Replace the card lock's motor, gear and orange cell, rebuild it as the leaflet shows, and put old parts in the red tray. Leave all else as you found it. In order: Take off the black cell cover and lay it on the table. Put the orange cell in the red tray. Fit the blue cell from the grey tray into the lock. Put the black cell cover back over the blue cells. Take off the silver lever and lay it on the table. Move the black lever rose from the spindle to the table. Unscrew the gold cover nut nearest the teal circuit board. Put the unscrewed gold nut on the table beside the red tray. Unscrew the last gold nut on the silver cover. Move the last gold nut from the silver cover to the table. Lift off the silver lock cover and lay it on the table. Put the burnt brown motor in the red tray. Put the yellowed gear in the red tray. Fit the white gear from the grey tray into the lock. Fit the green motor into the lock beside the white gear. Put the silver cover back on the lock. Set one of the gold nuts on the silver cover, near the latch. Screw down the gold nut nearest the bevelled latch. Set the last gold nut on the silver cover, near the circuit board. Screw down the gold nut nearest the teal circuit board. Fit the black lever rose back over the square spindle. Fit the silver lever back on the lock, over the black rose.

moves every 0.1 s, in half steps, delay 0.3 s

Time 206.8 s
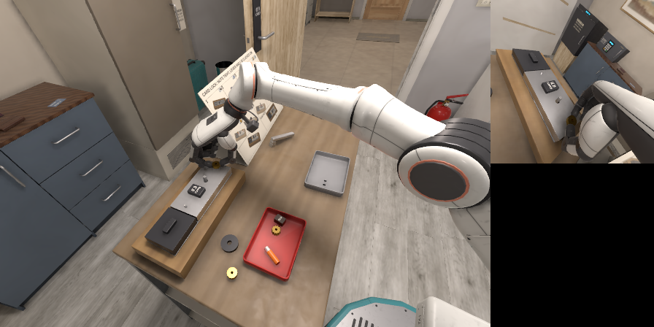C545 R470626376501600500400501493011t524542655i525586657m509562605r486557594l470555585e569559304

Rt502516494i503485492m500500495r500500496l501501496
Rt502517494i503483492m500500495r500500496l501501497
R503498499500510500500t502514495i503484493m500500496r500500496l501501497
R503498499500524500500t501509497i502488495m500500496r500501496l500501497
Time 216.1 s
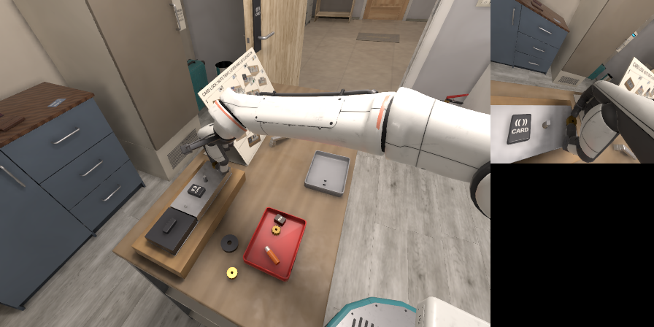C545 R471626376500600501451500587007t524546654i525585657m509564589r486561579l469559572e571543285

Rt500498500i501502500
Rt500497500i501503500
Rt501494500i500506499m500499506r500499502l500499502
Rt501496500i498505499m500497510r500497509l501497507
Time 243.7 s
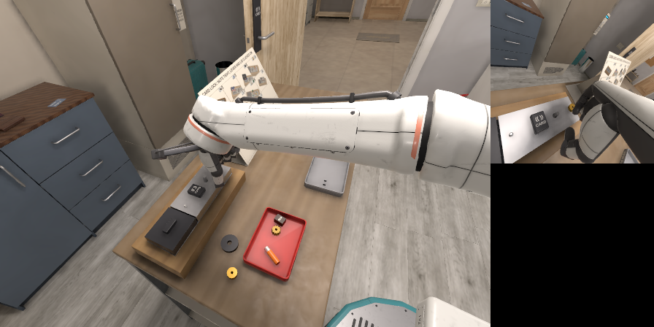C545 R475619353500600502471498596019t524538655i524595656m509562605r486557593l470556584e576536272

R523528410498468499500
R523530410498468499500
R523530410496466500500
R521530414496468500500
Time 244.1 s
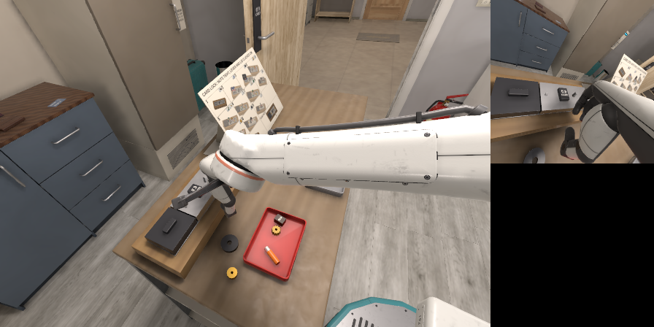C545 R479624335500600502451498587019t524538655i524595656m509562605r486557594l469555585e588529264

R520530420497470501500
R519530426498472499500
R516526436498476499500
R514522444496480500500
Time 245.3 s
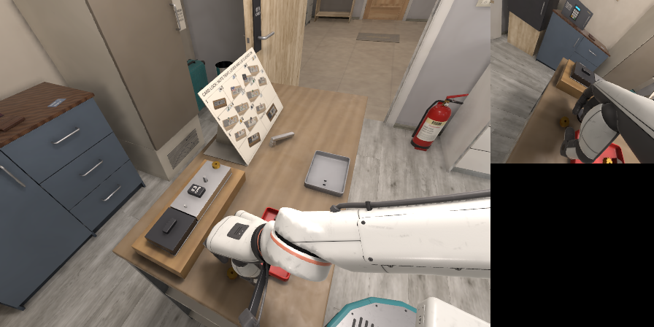C545 R486637301500600501419500559019t524538655i524595656m509562605r486557594l469555585e602525255

R490528493499498502500
R492528494
R498522499
R502516501
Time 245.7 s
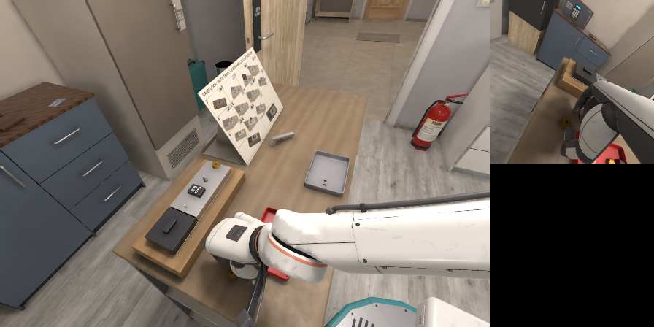C545 R484642300500600500419500558019t524538655i524595656m509562605r486557594l469555585e599525256

R502512501
hold
hold
hold
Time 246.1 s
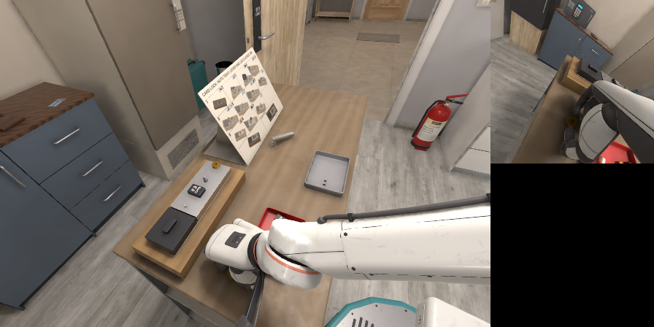C545 R484645300500600500419500558019t524538655i524595656m509562605r486557594l469555585e597526256

hold
hold
R504498502
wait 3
Rt501505500i501495500
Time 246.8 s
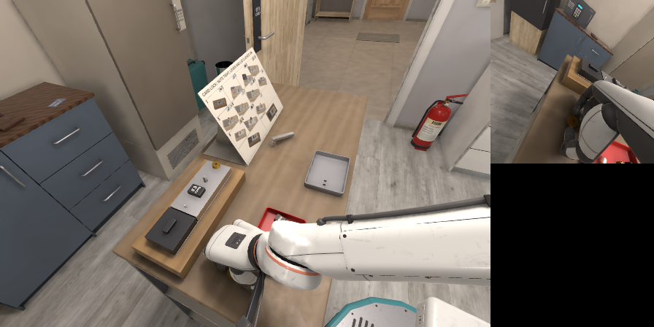C545 R484645300500600500419500558019t524538655i524595656m509562605r486557594l469555585e597526257

hold
Ri500495500
Rt500502500i500495500
hold
Rt500502500i501495500
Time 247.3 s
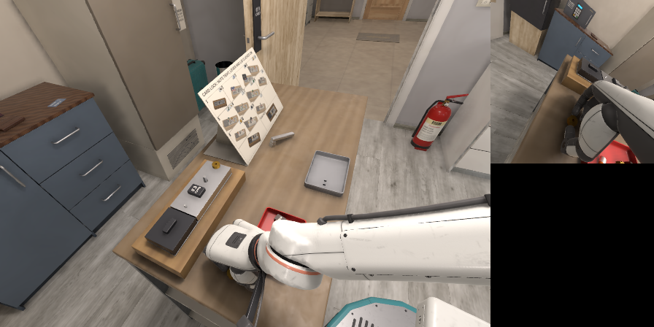C545 R484645300500600500419500558013t525542655i525591656m509562605r486557594l469555585e597526257

Rt500503500i500499500
Rt500500499i500498499r500500499
Rt500503498i500496498m500500497r500500496l501500497
Rt500505497i501493497m500499495l501501496
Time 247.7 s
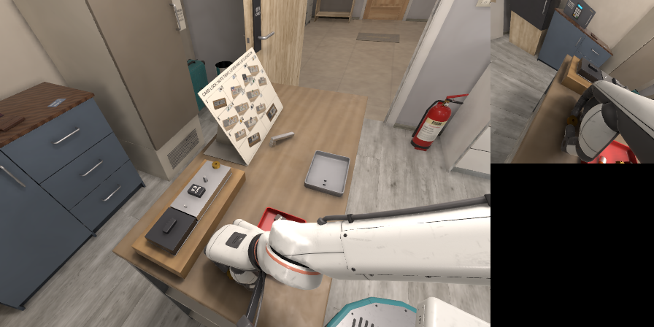C545 R484645300500600500419500558009t525544655i525587657m509562605r486557594l469555585e597526257

Rr500500496
R502494501t500507498i501493497m500500495r500500496l501501496
R502486501i501493497m500500495r500500496
R501474503500498500500r500501496l501501497
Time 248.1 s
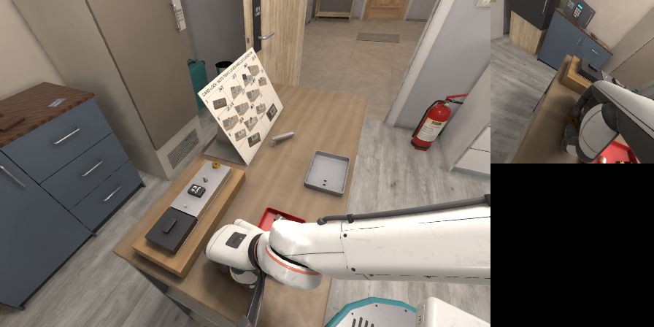C545 R484645300500600500419500558008t525544654i525586656m509561601r486557590l470556581e597526256

R492462511500492500500t501507498m500500496r500501496l500501497
R480452525500486500500i501493497m500500496r500501496l500501497
R468450540500482500500
R460448549500480500500m500501496r500501497l500501497
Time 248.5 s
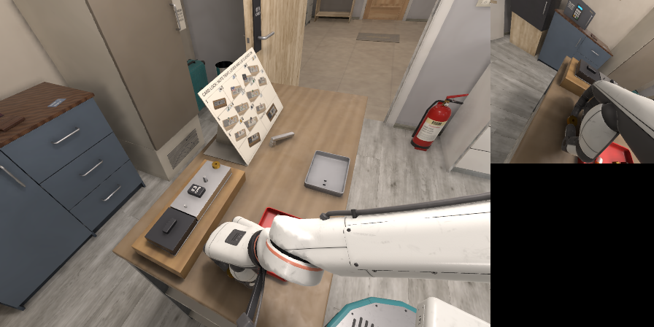C545 R483639302500600500416499555008t525545654i525586656m509561595r486558584l470558576e598525256

R454446557498478499500
R448448563499476502500m500502498r500502498l500501498
R447452567499476502500
R446456569499476502500m500502499r499502498
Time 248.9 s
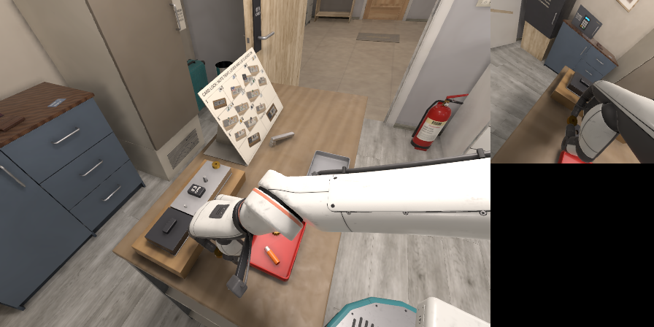C545 R475629312501600500410501543008t525545654i525586656m509562590r486559581l469559573e593527261

R445462566501476503500
R448468563501478503500
R457476556501482503500
R463486548501484503500
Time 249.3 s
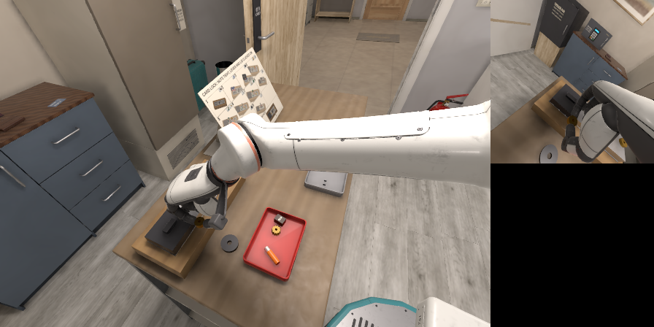C545 R462620326501600500403501525009t525545654i525586656m509564589r486560580l469559572e581532270

R471498539501488503500
R479510527499490502500
R488512514499494502500
R497506505
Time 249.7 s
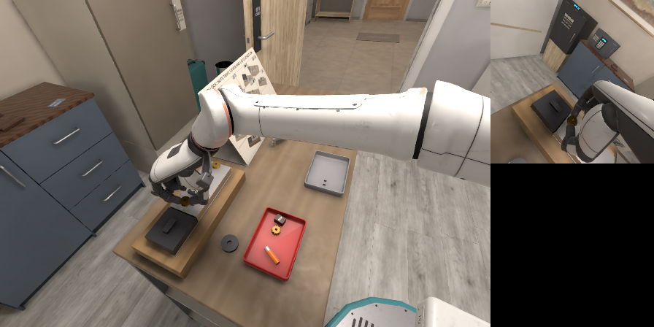C545 R454617337501600500401501513009t525545654i525586656m509564589r486561579l469559572e572540280

hold
hold
hold
R500514500502500501500
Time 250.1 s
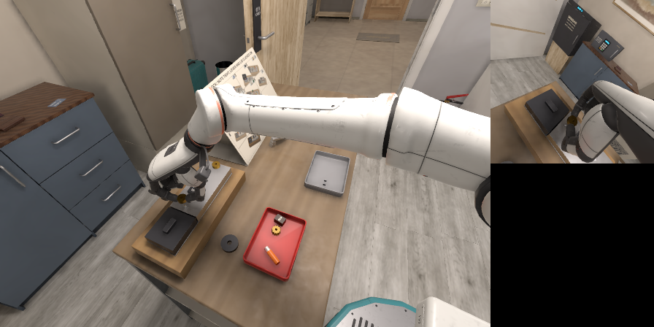C545 R452619339500600499401500510009t525545654i525586656m509564589r486561579l469559572e569543282

R498528499503500499500
R500528500503500499500
R502514501
R502508501
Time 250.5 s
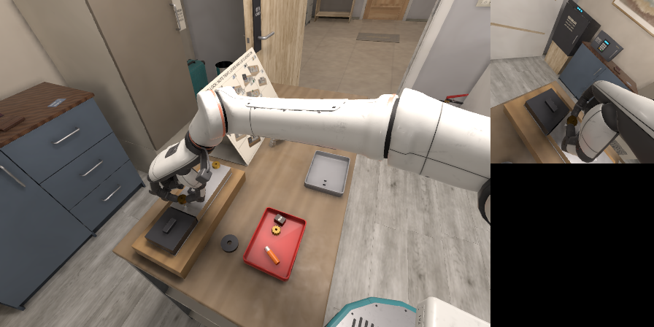C545 R452623339501600500401500510009t525545654i525586656m509564589r486561579l469559572e569543282

R503508499
hold
hold
hold
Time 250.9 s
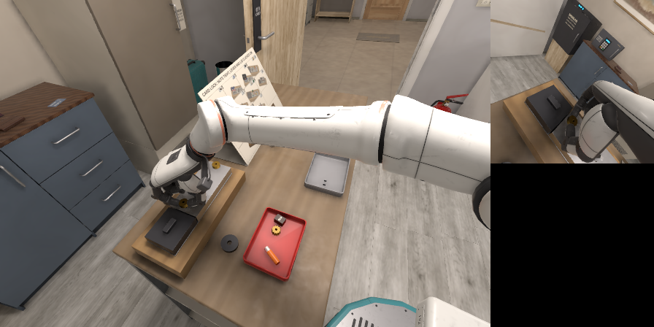C545 R452626339500600501401500510009t525545654i525585656m509564589r486561579l469559572e569543282

Rt500506498i501495498
Rt500502499i500498499
Rt500499500i500501500
Rt500499500i500501500
Rt500498500i500502500
Rt500498500i500502500
Rt500496500i500504500
hold
Rt499499500i499504500m500498507r500500504l501497504
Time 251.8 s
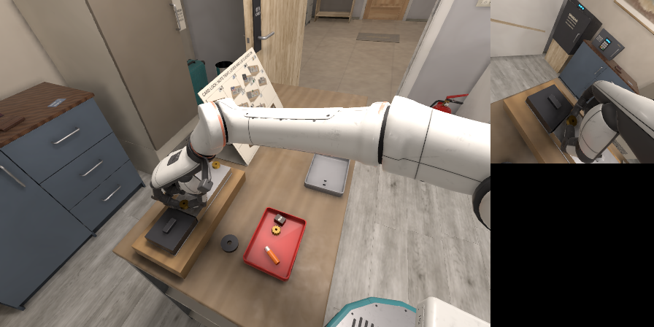C545 R452626339500600501401500510014t525541655i525588656m509564589r486561579l469559572e569543282

Rm500497510r500498505l501496505
R502498496m500498511r500497510l500499506
R501500476t500501500m500500508r500499506l500499504
R506500458499500502500m499500506r500500505
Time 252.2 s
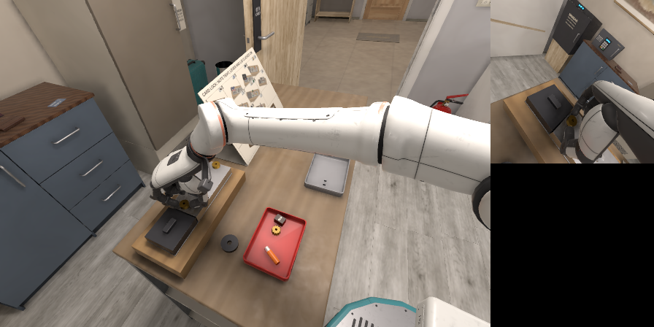C545 R452626339500600501401500510017t524539655i524592656m509562595r486560583l469556576e569543282

R524498467r500500503l501500502
R536498492m500500502r500500503l501500502
R516498522r500500503l501500502
R489498542r500499502l501500502
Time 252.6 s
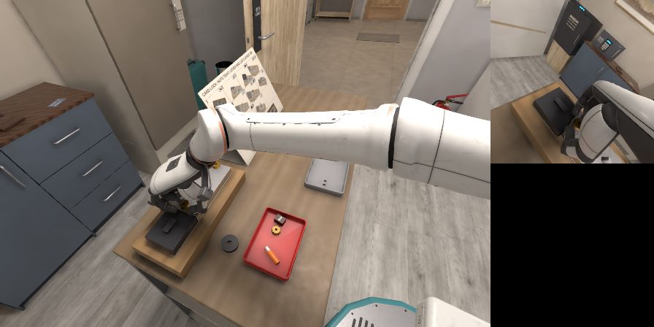C545 R454626333500600501401499510016t524540655i524593656m509561604r486558591l469556580e572540279

R501500553r500499502l501500503
R521498550
R485496533
R439498513i501496499
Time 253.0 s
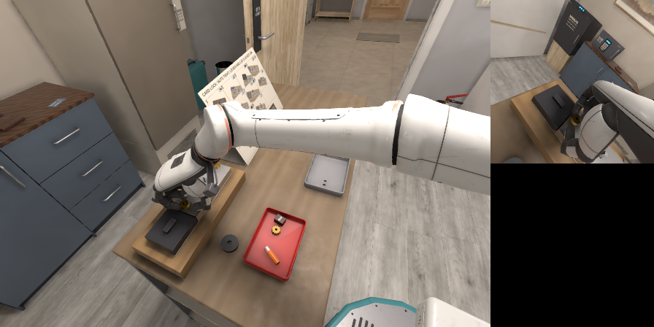C545 R454626340500600501400500510017t524540655i524595657m509562605r486557593l470556583e571542282

R457504484i500499500
R503502461
R500494448
R482496448
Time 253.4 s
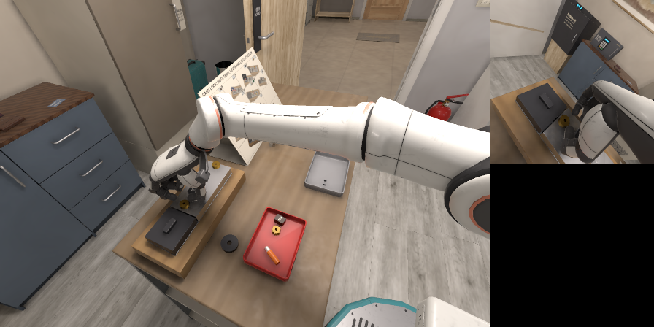C545 R448627343501600500401501510016t523540655i525593656m509562605r486557594l470556584e565547285

R516498465t504505499
R564498486t502507498
R548496516t500502499
R503498538t499500500
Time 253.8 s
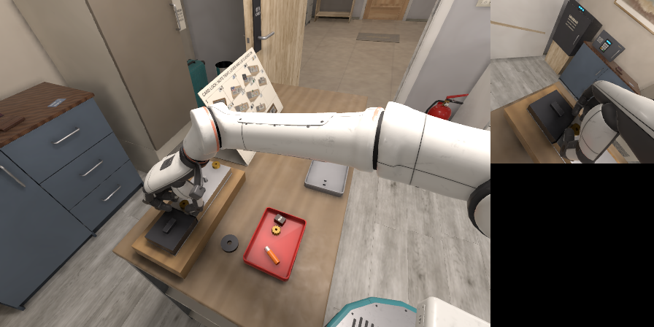C545 R449626334500600501401500510017t524539655i524593656m509562605r486557594l470556584e569542280

R501502553
R520498551
R484496535t500499500
R439498513i501496499
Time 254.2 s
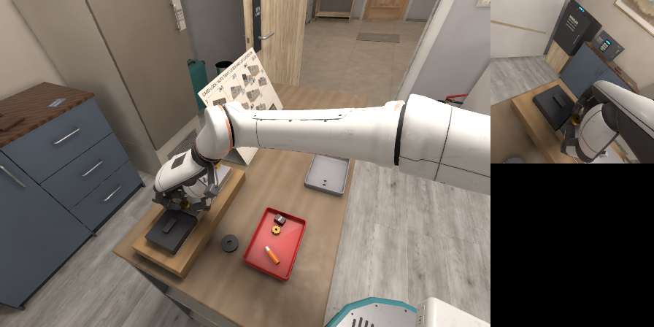C545 R454626340500600501400500510016t524541654i524596657m509562605r486557594l470556584e571542282

R457504484i500499500
R503502461
R500494448
R481496449t503502500
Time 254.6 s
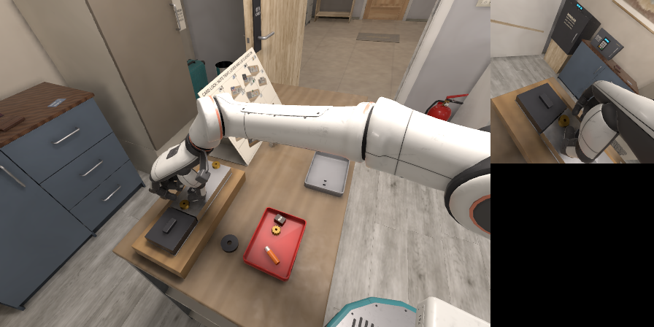C545 R448627343501600500401501510016t523540654i524592657m509562605r486557594l470556584e565547285

R517498464
R562498485t502507499
R545496517t500502500
R502498539
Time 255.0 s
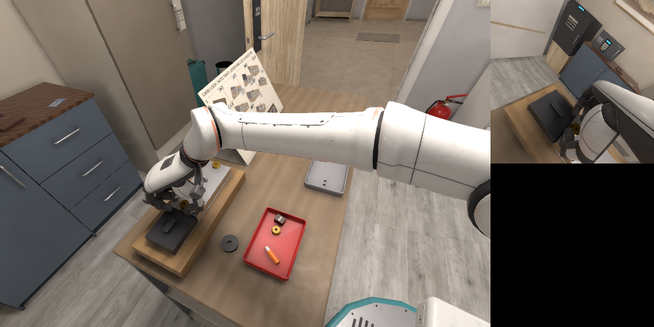C545 R450626334500600501401500510017t525539655i524593657m509562605r486557594l470556584e569542280

R502500551t499499500
R520498551i500499499
R484498535
R439500513i501496499
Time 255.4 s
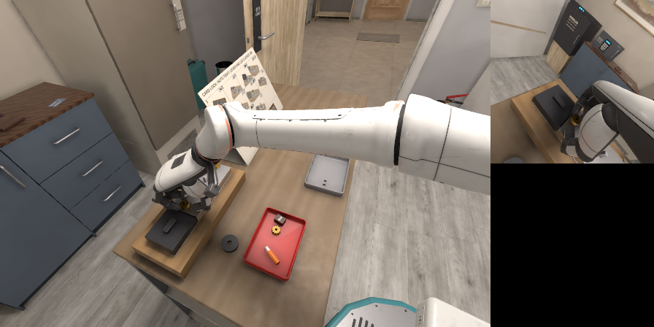C545 R455626341500600501400500510017t524541655i524596658m509562605r486557594l470556584e571542282

R457502482i500499500
R501500460
R500494448
R481496449
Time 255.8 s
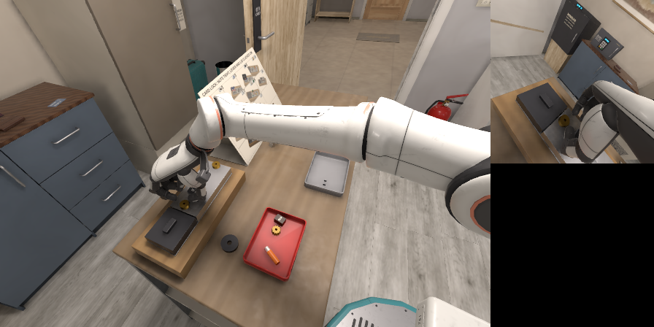C545 R448626343501600500401501510016t523540655i525592656m509562605r486557594l470556584e565547285

R516500465t504505498
R562498485t503507498
R548496516t501502499
R503496538
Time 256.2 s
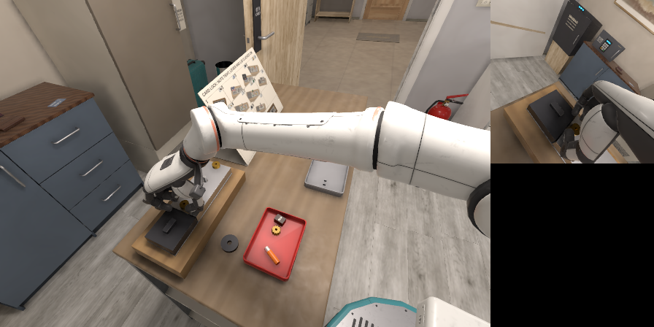C545 R449626334500600501401500510017t524539655i524593656m509562605r486557594l470556584e569542280

R501500553t499499500
R520500551
R485498533
R437498512i500497499
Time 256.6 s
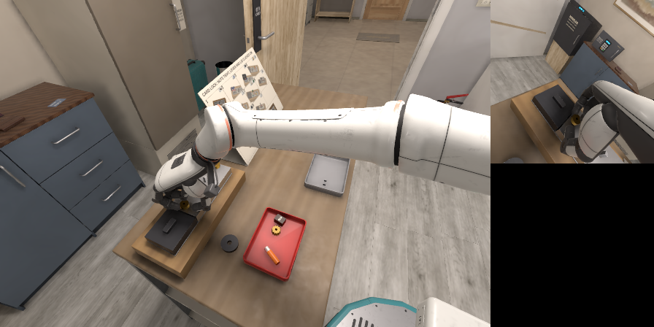C545 R454626340500600501400500510016t525541654i524595657m509562605r486557594l470556584e571542282

R457500484
R503500461
R500494448t501501501
R481496449t503502500
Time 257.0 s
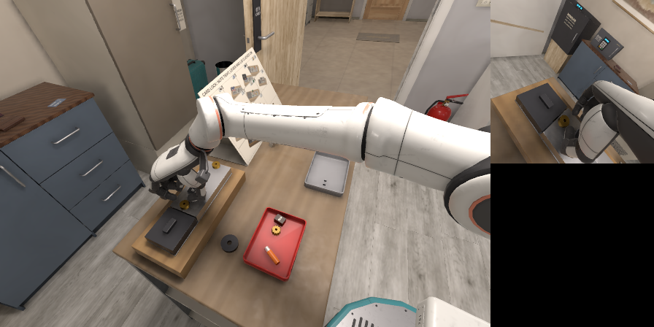C545 R448627343501600500401501510016t523540654i524593656m509562605r486557594l470556584e565547285

R517500464
R561498483t502507498
R546496515
R503496538t499500500
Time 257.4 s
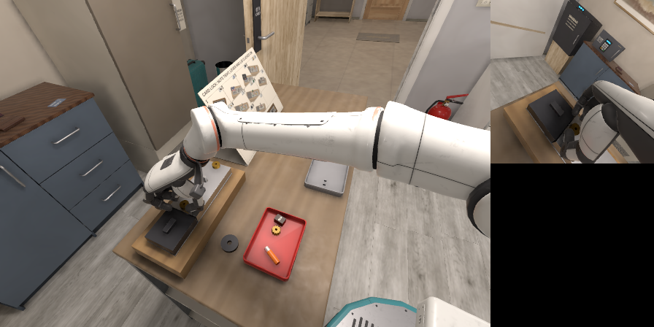C545 R452626334500600501401500510016t524540655i524593656m509562605r486557594l470556584e569542280

R503500554
R528500553i500499500
R529498531t500499500
Ri500496499
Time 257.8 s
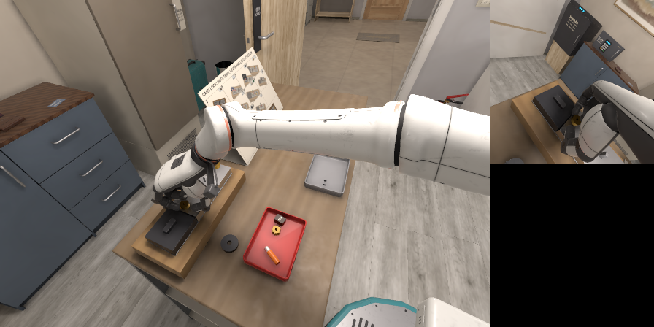C545 R455626341500600501400500510017t524541654i524596657m509562605r486557594l470556584e571542282

Ri500499499
hold
hold
hold
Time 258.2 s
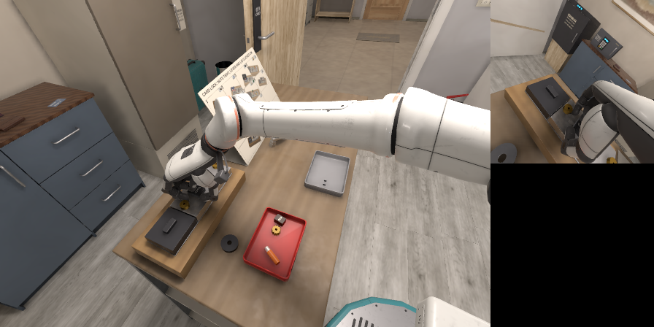C545 R458626344500600500401500510016t524540654i524593656m509562605r486557594l470556584e572542283

hold
R501498498
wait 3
R458498503i500500501
R424498503
R453502482
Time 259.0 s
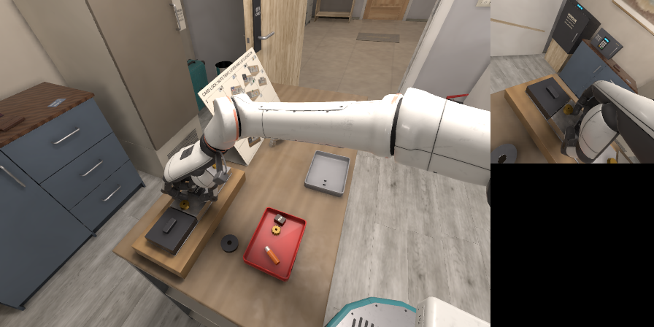C545 R458626343500600500401500510016t524540654i524593656m509562605r486557594l470556584e572542283

R504498462
R502494449t503502500
R482496448
R517498464t504506499
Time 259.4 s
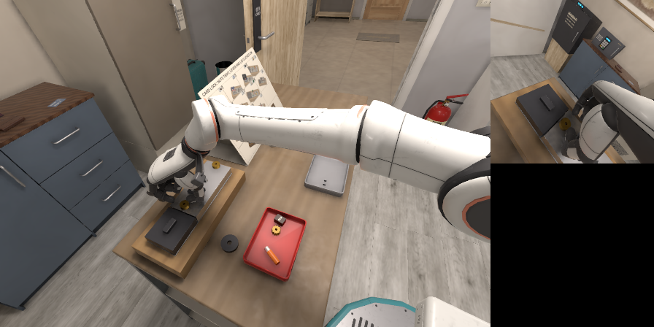C545 R449626341500600500400500510018t521538655i524593657m509562605r486557594l470556584e567545284

R564498486t502507498
R550496517t500502499
R504498540t499499500
R502502551i500499499
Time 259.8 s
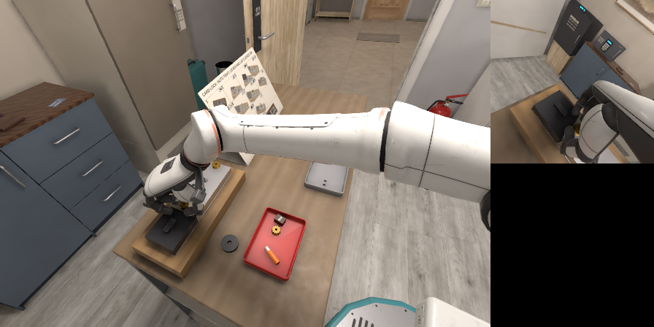C545 R455626334499600501401499510015t525541654i524593657m509562605r486557594l470556584e572540278

R522500552
R485496533
R439498513
R459502483
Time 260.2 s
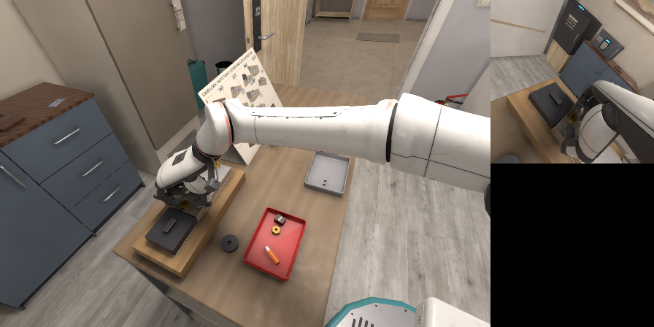C545 R456626342500600500400500510017t524540654i524596657m509562605r486557594l470556584e571542283

R504500462
R500494448
R481496449t504502500
R519498465t504506499
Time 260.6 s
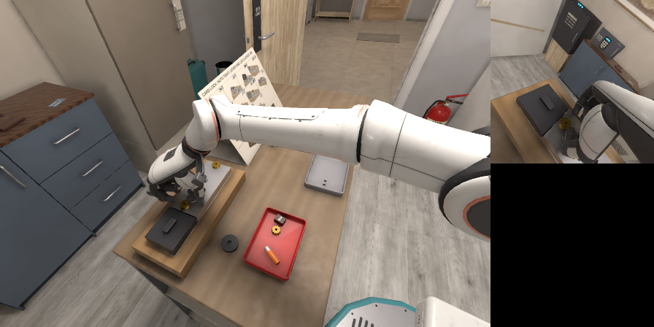C545 R450626341500600500400500510018t521538655i525593656m509562605r486557594l470556584e567545284

R564498486t502507498
R545496517t500502499
R502498539t499500500
R504502552t499499501
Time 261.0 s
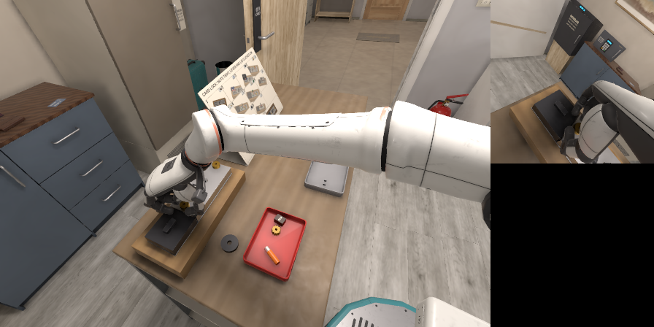C545 R454626333499600501401499510015t525541654i525593656m509562605r486557594l470556584e572540278

R523500551i499499500
R485496533
R439498513
R457502482
